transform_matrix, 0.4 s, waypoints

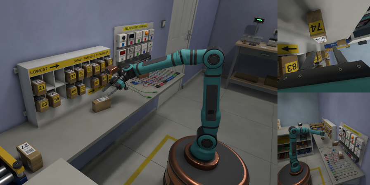R 792 114 122, 51 70 -49, -81 59 0, 59. Base. Camera 387 1201 728, 15 -88 -46, -97 -21 9
matrix: -0.293 -0.806 0.515 0.792 -0.393 0.592 0.703 0.114 -0.872 0.003 -0.490 0.122; gripper: 0.059
base: 0.000 0.000 0.000

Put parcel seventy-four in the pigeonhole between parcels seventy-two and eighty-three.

matrix: -0.253 -0.805 0.538 0.782 -0.341 0.594 0.728 0.095 -0.905 0.000 -0.425 0.104
